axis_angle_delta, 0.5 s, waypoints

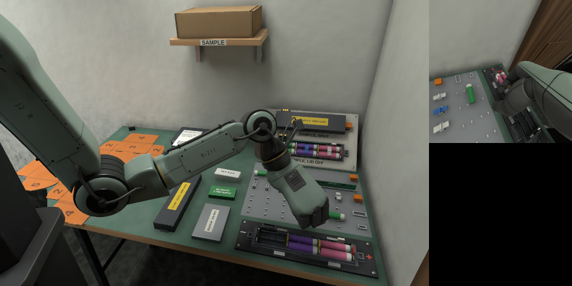R 129 -560 68, 23 -26 -94, -92 -36 -12, 14, tips 20 33 149, 21 80 150, 8 52 89, -14 49 80. Base. Camera -344 -315 578, 86 -4 -51, -9 -99 -6

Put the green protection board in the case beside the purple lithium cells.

position: 5.6 -3.6 0.1; rotation: 0.06 0.16 0.99 43.1; thumb: 0.0 0.0 0.0; index: 0.0 0.0 0.0; middle: 0.0 0.0 0.0; ring: 0.0 0.0 0.0
